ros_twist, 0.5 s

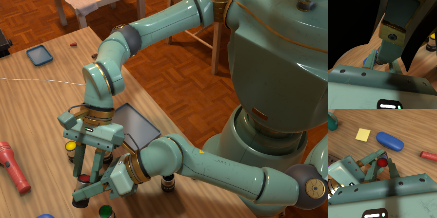R 727 -118 152, 58 27 -77, 45 -90 2, 30. L 751 -107 120, 79 -48 -38, -60 -51 -61, 34. Camera 825 218 741, -45 -45 -77, -71 70 0

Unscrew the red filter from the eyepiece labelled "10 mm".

right_twist: {linear: {x: -0.001, y: 0.001, z: 0.000}, angular: {x: -1.29, y: -0.60, z: 1.73}}
right_gripper: {position: 0.000}
left_twist: {linear: {x: 0.000, y: 0.000, z: 0.000}, angular: {x: 0.00, y: 0.00, z: 0.00}}
left_gripper: {position: 0.024}
